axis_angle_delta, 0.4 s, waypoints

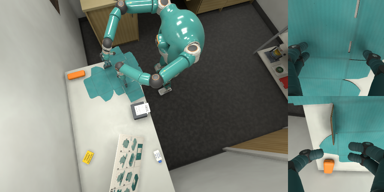R 645 -90 89, 40 3 -92, -8 100 0, 44, tips 0 -31 130, 12 30 131, -12 30 131. L 545 96 28, 5 0 -100, -7 100 0, 112, tips 0 65 145, 12 -64 146, -12 -64 147. Base. Camera 552 620 1145, -10 -27 -96, -92 39 -1

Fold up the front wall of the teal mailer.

right position: -3.9 0.1 0.2; rotation: 0.54 0.31 -0.79 11.6; gripper: 4.6; thumb: 0.0 -0.1 0.0; index: 0.0 0.0 0.0; middle: 0.0 0.1 0.0
left position: 0.0 0.0 -0.2; gripper: 11.2; thumb: 0.0 0.0 0.0; index: 0.0 0.0 0.0; middle: 0.0 0.0 0.0
base: 0.0 0.0 0.0
